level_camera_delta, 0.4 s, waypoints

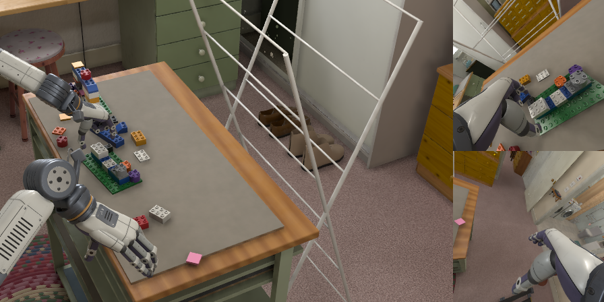R -164 919 858, 0 100 0, 100 0 -9, 96, tips 15 -12 123, 21 106 124, 4 106 125, -13 107 122, -28 104 102. L -324 1135 1512, -2 100 2, -81 0 -59, 51, tips 15 -3 123, 15 -94 126, 6 -44 74, -10 -40 66, -21 -39 59. Base. Camera 1214, 2 61 79, 100 -4 0

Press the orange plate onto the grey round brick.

R500500500 L462509535499527499478t501487485i501517485m500501500l500500500 B500500500
